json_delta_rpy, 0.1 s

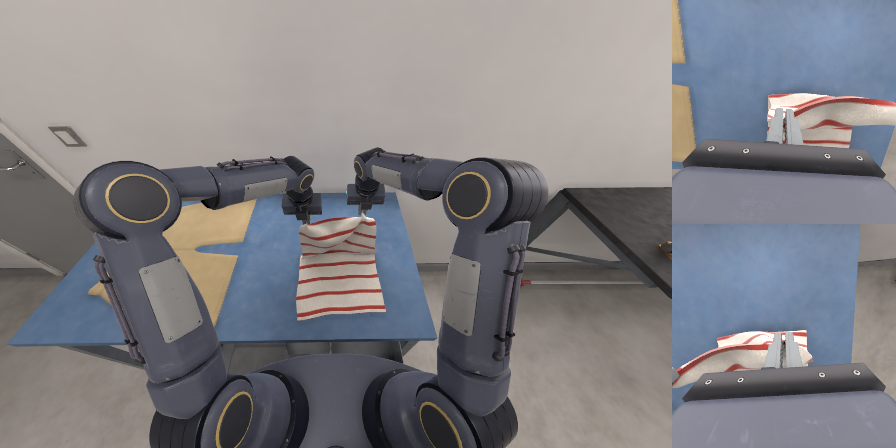R 589 -95 419, 22 -1 -98, 0 -100 1, 4. L 547 92 419, 22 0 -98, 0 -100 0, 3. Base. Camera 53 -1 960, 66 -1 -75, -1 -100 0

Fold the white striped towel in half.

{"right": {"position": {"x": -4.7, "y": -0.7, "z": -5.8}, "grip": 0.00}, "left": {"position": {"x": -6.2, "y": -0.8, "z": -5.5}, "grip": 0.01}}
